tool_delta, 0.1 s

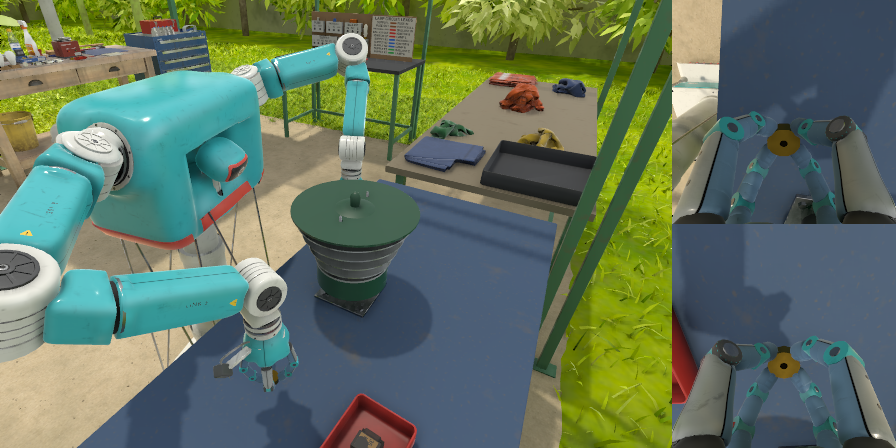R -112 601 425, 1 100 -1, -13 1 99, 21, tips 0 -17 122, 17 0 121, 0 17 122, -17 0 122. L 49 605 1005, 0 100 0, 88 0 48, 21, tips 0 17 122, 17 0 122, 0 -17 122, -17 0 122. Base. Camera 679, 1 54 84, 100 -1 0

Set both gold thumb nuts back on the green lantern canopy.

R493508448500500485486t500514492i479500488m500479488r522500488 L500500447500500492486t500486492i480500489m500520489r521500488
